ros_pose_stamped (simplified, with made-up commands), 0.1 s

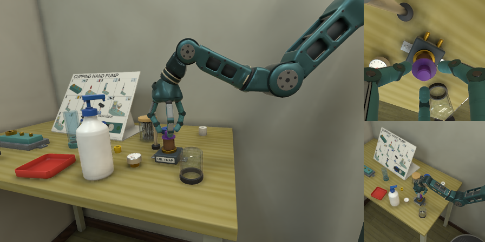R 594 169 102, 0 0 -100, -100 -8 0, 48, tips 0 -31 152, 29 17 152, -28 16 152. Base. Camera 348 629 261, 38 -89 -24, -92 -39 -2
pose: {position: {x: 0.5944, y: 0.1692, z: 0.1023}, orientation: {x: -0.734, y: 0.679, z: 0.002, w: 0.001}}
gripper: {position: 0.0481}
thumb: {thumb_x: 0.0000, thumb_y: -0.0315, thumb_z: 0.1523}
index: {index_x: 0.0287, index_y: 0.0166, index_z: 0.1521}
middle: {middle_x: -0.0281, middle_y: 0.0162, middle_z: 0.1521}
base: {forward: 0.0000, left: 0.0000, turn_left: 0.000}

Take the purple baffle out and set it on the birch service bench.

pose: {position: {x: 0.5944, y: 0.1695, z: 0.0966}, orientation: {x: -0.734, y: 0.679, z: 0.001, w: 0.001}}
gripper: {position: 0.0405}
thumb: {thumb_x: 0.0000, thumb_y: -0.0286, thumb_z: 0.1518}
index: {index_x: 0.0257, index_y: 0.0143, index_z: 0.1516}
middle: {middle_x: -0.0250, middle_y: 0.0139, middle_z: 0.1516}
base: {forward: -0.0002, left: 0.0000, turn_left: 0.000}
